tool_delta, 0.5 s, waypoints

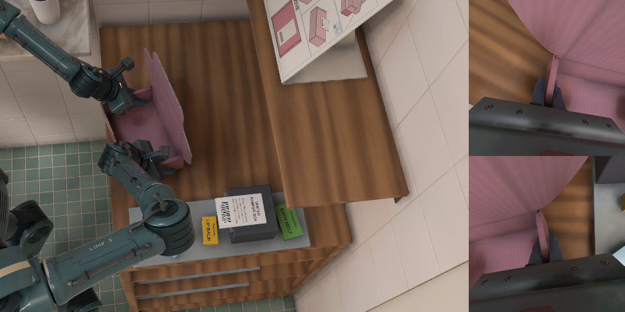R -18 1362 570, 56 78 26, 41 1 -91, 9. L -102 1361 763, 56 79 25, 42 0 -91, 9. Base. Camera 2156, 10 91 41, 99 -11 0

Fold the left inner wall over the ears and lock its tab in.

R513523518503500497517 L505524512503501495517 B500500500
